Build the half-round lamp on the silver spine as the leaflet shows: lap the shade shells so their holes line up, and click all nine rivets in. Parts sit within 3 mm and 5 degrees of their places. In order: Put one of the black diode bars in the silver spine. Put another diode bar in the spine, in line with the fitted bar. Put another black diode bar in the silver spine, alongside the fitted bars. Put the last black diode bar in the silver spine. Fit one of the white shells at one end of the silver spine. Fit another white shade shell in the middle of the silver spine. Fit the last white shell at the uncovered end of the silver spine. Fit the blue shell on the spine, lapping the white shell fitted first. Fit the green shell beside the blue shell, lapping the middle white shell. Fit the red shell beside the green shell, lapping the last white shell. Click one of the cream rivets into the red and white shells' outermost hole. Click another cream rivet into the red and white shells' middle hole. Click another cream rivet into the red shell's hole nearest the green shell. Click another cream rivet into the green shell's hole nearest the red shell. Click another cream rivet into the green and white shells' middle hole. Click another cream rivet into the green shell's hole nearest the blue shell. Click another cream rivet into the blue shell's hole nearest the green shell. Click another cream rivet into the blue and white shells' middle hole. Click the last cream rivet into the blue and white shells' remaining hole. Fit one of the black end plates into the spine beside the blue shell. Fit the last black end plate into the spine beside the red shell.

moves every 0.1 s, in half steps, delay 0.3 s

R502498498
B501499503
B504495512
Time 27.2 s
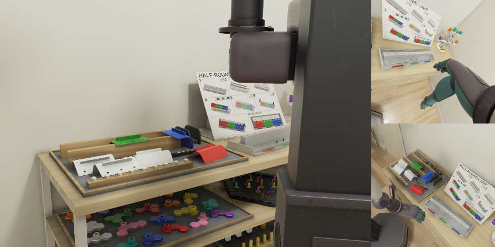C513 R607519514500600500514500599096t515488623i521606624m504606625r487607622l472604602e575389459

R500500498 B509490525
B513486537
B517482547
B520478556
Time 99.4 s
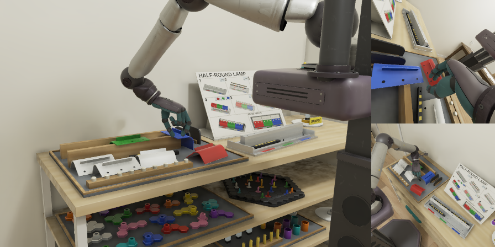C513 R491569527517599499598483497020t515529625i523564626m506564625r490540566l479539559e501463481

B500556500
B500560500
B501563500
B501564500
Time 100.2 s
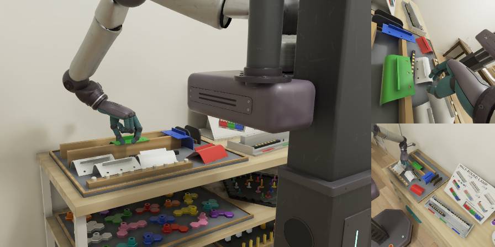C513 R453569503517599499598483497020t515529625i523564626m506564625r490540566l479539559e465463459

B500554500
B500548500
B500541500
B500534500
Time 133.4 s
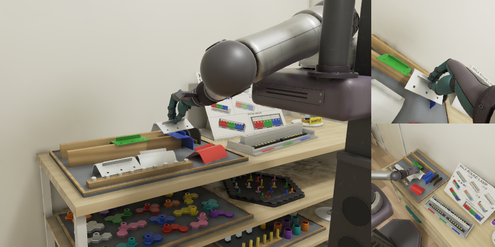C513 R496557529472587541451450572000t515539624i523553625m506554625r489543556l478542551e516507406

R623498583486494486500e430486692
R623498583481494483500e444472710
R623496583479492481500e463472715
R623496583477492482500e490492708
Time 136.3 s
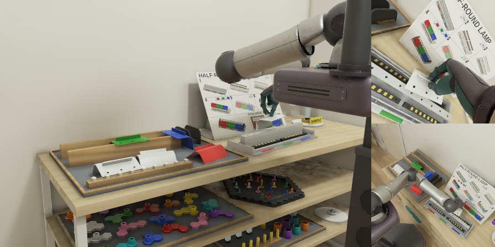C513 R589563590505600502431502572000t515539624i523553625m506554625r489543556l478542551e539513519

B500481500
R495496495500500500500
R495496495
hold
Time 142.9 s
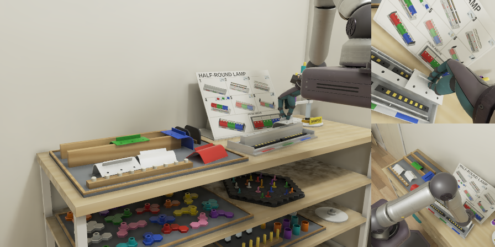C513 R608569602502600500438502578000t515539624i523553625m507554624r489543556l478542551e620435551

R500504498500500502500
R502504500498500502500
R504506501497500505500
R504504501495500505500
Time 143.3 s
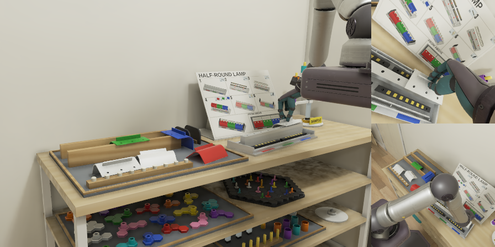C513 R608571602502600500438501579000t515539624i523553625m507554624r489543556l478542551e620437552

R504502501497500505500
hold
hold
hold
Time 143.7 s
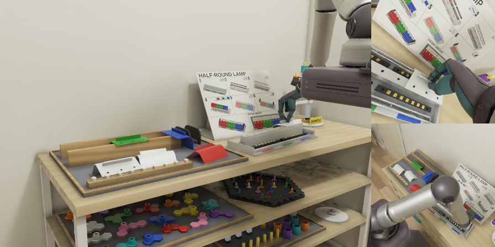C513 R608572602499600497438502579000t515539624i523553625m507554624r489543556l478542551e622438553

hold
Rt501506498i499496499m500497499
R500498498t500499500i500499500m500499500
Rt500498500i500502500m500502500
Rt500496500i500504500m500504500
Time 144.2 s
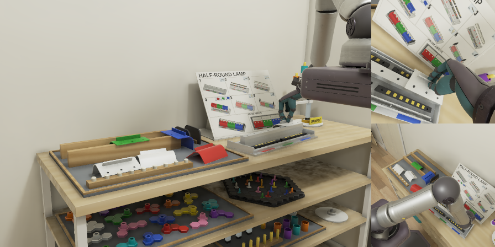C513 R608572602499600497438501579000t515539624i523553626m507554625r489543556l478542551e623438553

Rt500494500i500509500m500507500r500499502l500499501
Rr500500504l501497503
Rt500497500i500505499r500499504l501498505
hold
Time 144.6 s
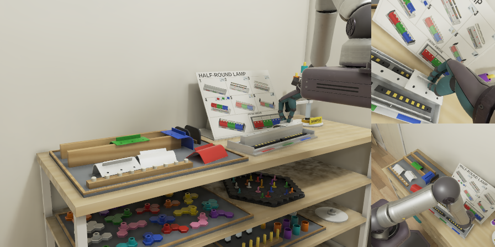C513 R608572602499600497438501579008t515534624i523557626m507558625r489543557l478541551e623438553

Rr501497504
Rr501498504l500501503
Rr500499504
Rr500500502l500500502
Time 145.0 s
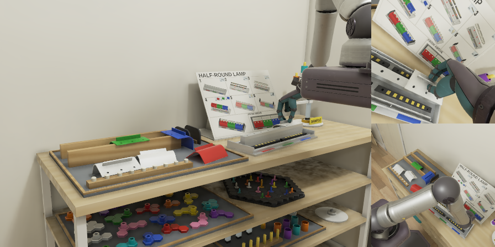C513 R608572602499600497438501579015t515531624i523562625m507561625r490541561l478539556e623438553

Rr500500502l500500501
Rl501500501
Rl501500501
R495490495
R486478486l500499501
R464472467502500502500
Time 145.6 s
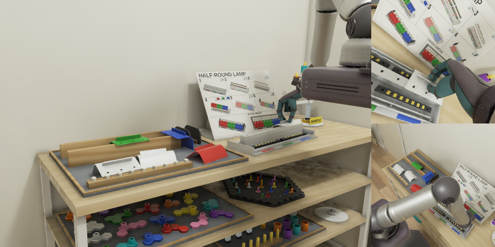C513 R608572602499600497438501579015t515531624i523562625m507561625r490540566l478540558e623438553

R436478444505500503500
R410490422505500503500
R394496408507500503500
R389500403507502503500
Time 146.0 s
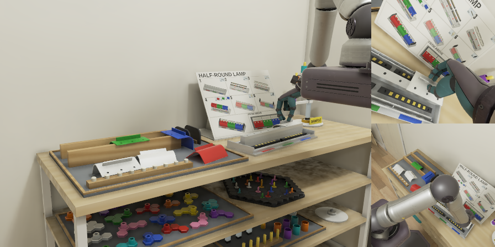C513 R605569600498600498439501579015t515531624i523562625m507561625r490540566l479539560e620435550

R388498401507502503500
R390498401507502503500
R390500401507502503500
R390500401507502503500e380504447
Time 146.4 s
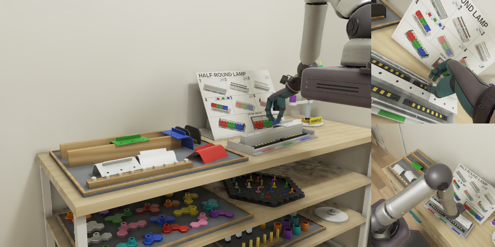C513 R588569586496600501439497579016t515531624i523562625m507561625r490540566l479539560e604432546

R388500401505502503500e380506437
R388500401505502503500
R388500401507502505500
R388500401507502505500
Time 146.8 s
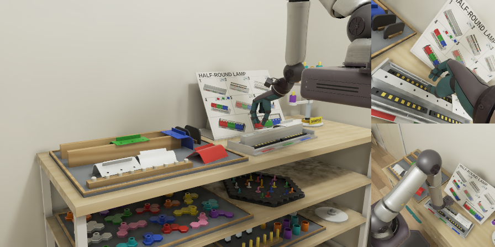C513 R569569570494600505439493579016t515531624i523562625m507561625r490540566l479539560e585432539

R388500401507502505500
R388498401507502503500
R388498401507502503500
R388498401507502503500
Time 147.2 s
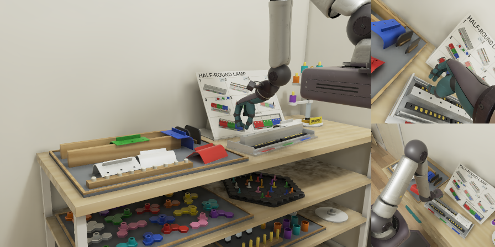C513 R553569557492599508440489580016t515531624i523562625m507561625r490540566l479539560e572433529

R388500401505500505500
R388500401505500505500
R388500401505502505500
R388498401507502505500
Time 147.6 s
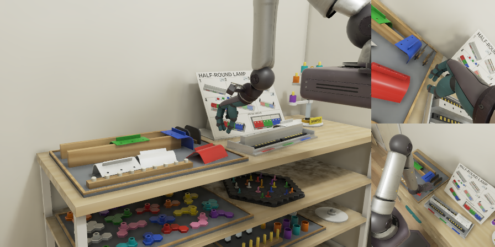C513 R532569540490599512441485580016t515531624i523562625m507561625r490540566l479539560e556434509

R388498401
R388500401507502503500
R388500401505502503500
R388498401507502505500
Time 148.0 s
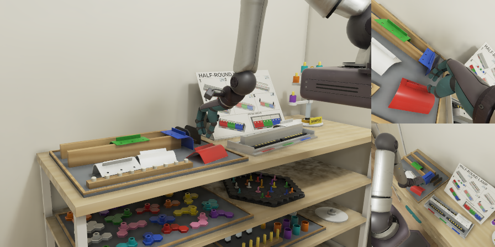C513 R513569524488598515442481579016t515531624i523562625m507561625r490540566l479539560e549437492

R390498401
R390498401507500505500
R390500401507500505500
R388500401507502505500
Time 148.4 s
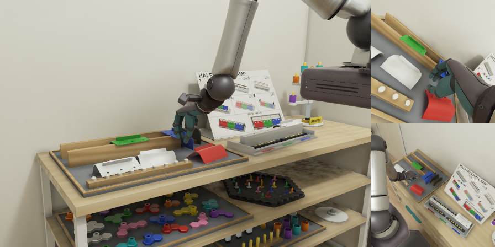C513 R497569511487597518443478579016t515531624i523562625m507561625r490540566l479539560e546440482

R389498403505502505500
R391498405505502503500
R395498406505500503500
R408506422505500503500
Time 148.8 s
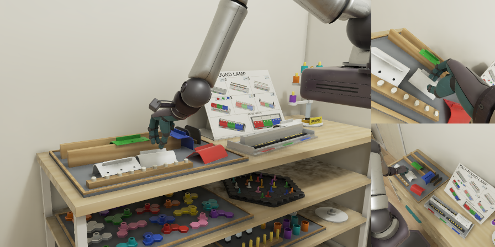C513 R476569493484596522445473579016t515531624i523562625m507561625r490540566l479539560e541450472

R430516447
R455520473503500504500
R478514489
hold
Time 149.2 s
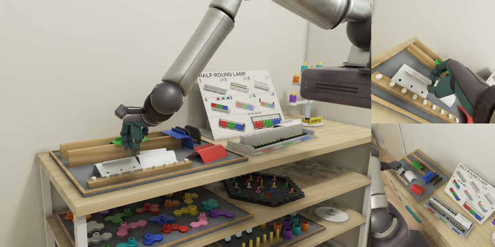C513 R459570479483595525445470578016t515531624i523562625m507561625r490540566l479539560e537462467

hold
hold
R502500500
hold
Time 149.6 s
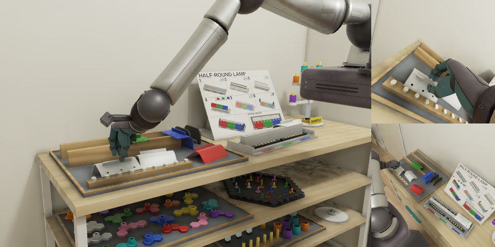C513 R454572477482595526446469578016t515531624i523562625m507561625r490540566l479539560e537466466

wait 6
R504496501
hold
hold
hold
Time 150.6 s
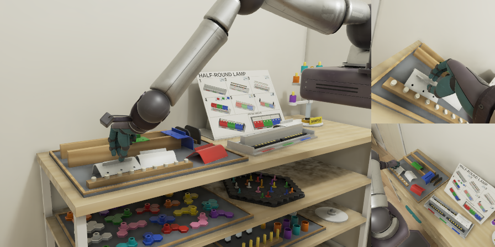C513 R454572477482595526446469578016t515531624i523562625m507561625r490540566l479539560e536466466

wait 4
R499506504
R495514509
R494520511
R493522509
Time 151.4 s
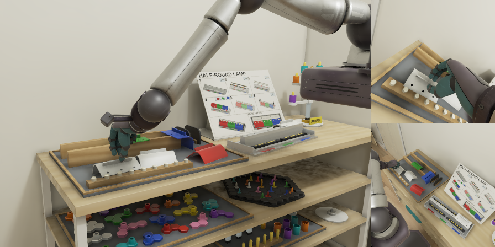C513 R454572477482595526446469578016t515531624i523562625m507561625r490540566l479539560e537466466

R497514507
hold
R502502502
hold
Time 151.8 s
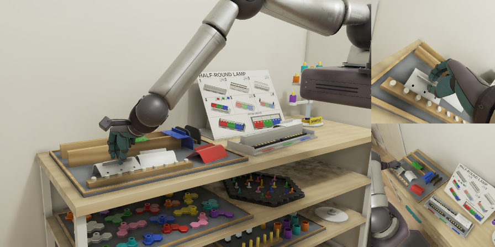C513 R453575479482595526446469578016t515531624i523562625m507561625r490540566l479539560e536469466

hold
Rt500505500i500497500m500496500
hold
Rm500496500
Rt500504500i500497500m500495500
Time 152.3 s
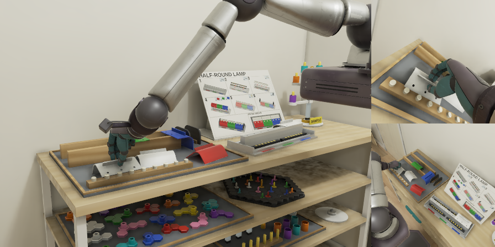C513 R453576479482595526446469578014t515532624i523562625m507561625r490540566l479539560e536470467

Rt500504500i500497500
Rt500504500i500497500m500495500
Rt500499500i500497501m499500500
Rt500499500i500497501
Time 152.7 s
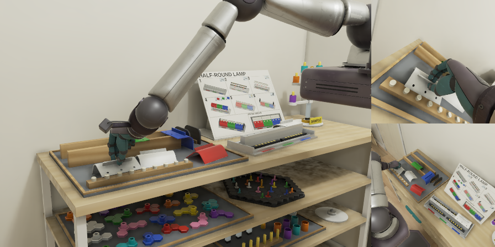C513 R453576479482595526446469578004t515537624i524558625m507555625r490540566l479539560e536470467

Ri500495500
Rt500503499i500498499m500498499
Rt501508497i499497498m500496498r500500499l500500499
Rt501513496i499496498m500494498r500500497l501500497
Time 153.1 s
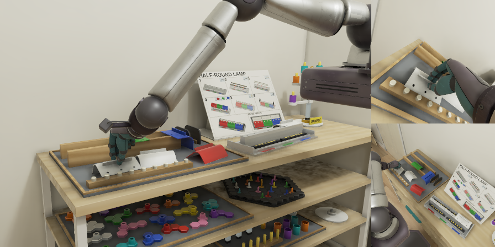C513 R453576479482595526446469578004t515537625i524555626m506555626r490540566l479539560e536470467

Rt501514496i499494498m500494498
Rt501512496m500494497r500500497l501501497
Rt501512496r500500497l501501497
Rm499494497
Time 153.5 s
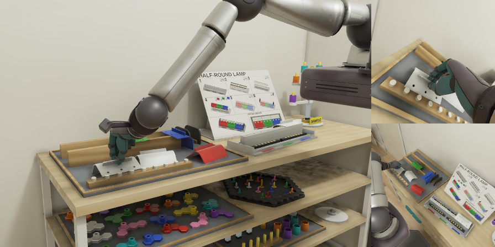C513 R453576479482595526446469578000t515539624i524554625m506554625r490540564l479539557e536470467

Rr500500497l500500498
hold
Rr500500497l500500498
R502484500
R504458499
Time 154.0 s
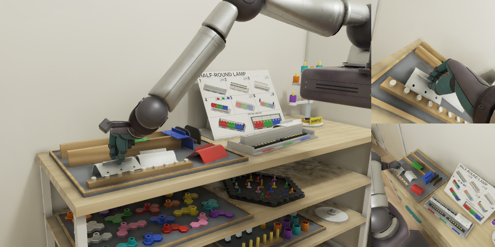C513 R453576479482595526446469578000t515539624i524554625m506554625r491540560l479540554e536470467

R516432512r499501499l500501499e513436508
R539416528e523408514
R567422552e530394521
R593446570r500501499l500501499e531402529
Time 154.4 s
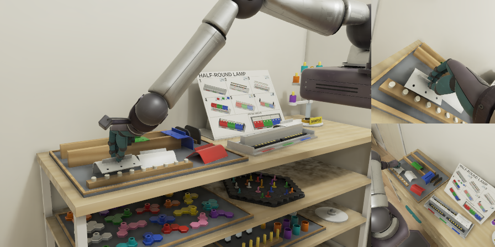C513 R453571479482595526446469578000t515539624i524554625m506554625r490540558l479540552e536466467

R609472585500502498500e531416529
R616490590e529432528
R621496592r500502499
R621498593
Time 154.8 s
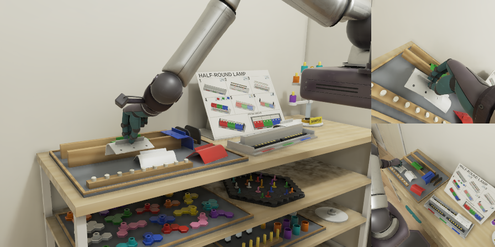C513 R466562489482595526446468578000t515539624i524554625m506554625r490541557l478541551e541449471

R623498593
R621498593
R621498593
R621498593
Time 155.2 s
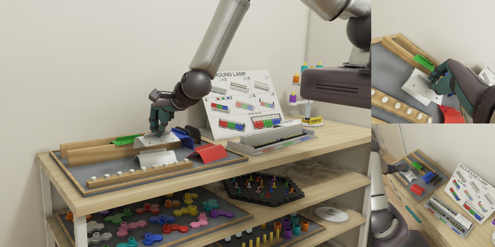C513 R482561502482595526446469578000t515539624i524554625m506554625r490543556l478542551e545442475

R623498591
R623500591
R621498592
R621498592
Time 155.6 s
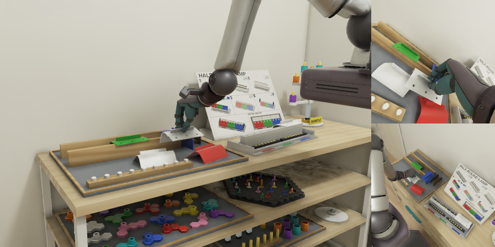C513 R504561519483595526446469578000t515539624i524554625m506554625r490543556l478542551e549435484

R621498592
R621500592
R621500592
R622500589
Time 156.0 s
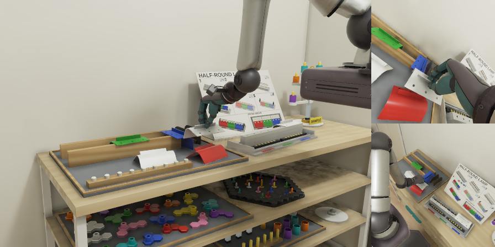C513 R523561534483595526446469578000t515539624i524554625m506554625r490543556l478542551e552434495

R623498591
R623498591e542512596
R619498592495498497500e554504592
R617498592490496491500e567490586
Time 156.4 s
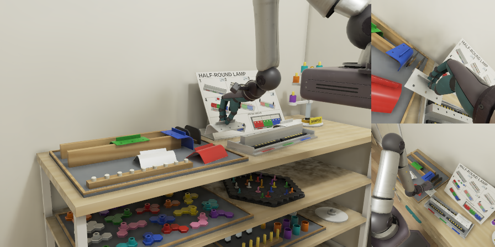C513 R539561547483595526446469578000t515539624i524554625m506554625r490543556l478542551e555434506

R617498594483494485500e583474575
R617498594476492478500e596464565
R617500594473492472500
R615502592473490470500
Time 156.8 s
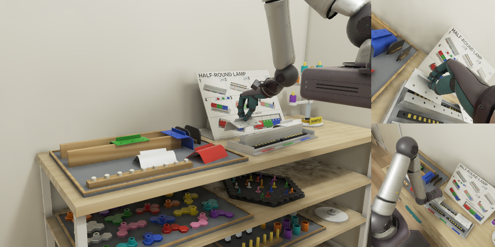C513 R560562564486597521444475579000t515539624i524554625m506554625r490543556l478542551e567434525

R598510577477492473500
R567516552485494482500
R537524528
R518528513495498495500
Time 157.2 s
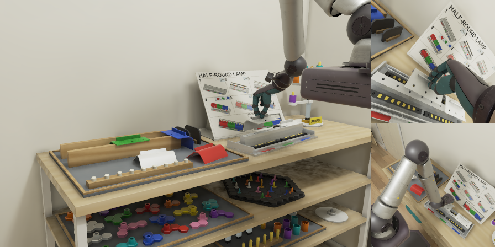C513 R578563578500600506438495578000t515539624i524554625m506554625r490543556l478542551e583429534

R509524507
R504516501
hold
hold
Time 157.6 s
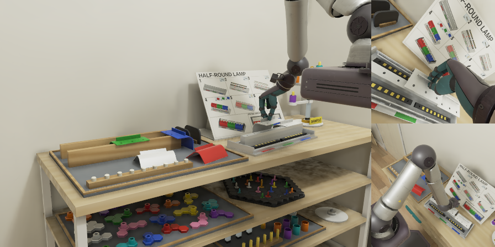C513 R583567582504600502436501577000t515539624i524554625m506554625r490543556l478542551e586432539

hold
R502498500i498495498m499493497
hold
hold
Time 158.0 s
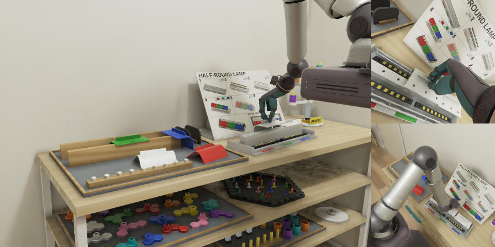C513 R583568582504600502436501577000t515539624i524554625m506554625r490543556l478542551e586432539

hold
hold
hold
R502502500500494500500
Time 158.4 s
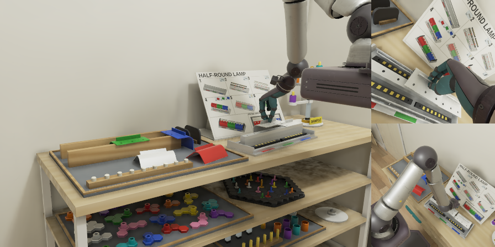C513 R584568582504600502436501577000t515539624i523554625m505553625r490543556l478542551e586432539

R504504499500490502500
R504508499
R504510499
R504512499
R502514500
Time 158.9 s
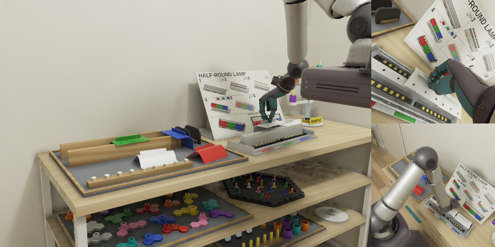C513 R584568582504600502434501575000t515539624i523554625m505553625r490543556l478542551e586433540

hold
R500506498
R500504498498500502500
R502506500496500503500
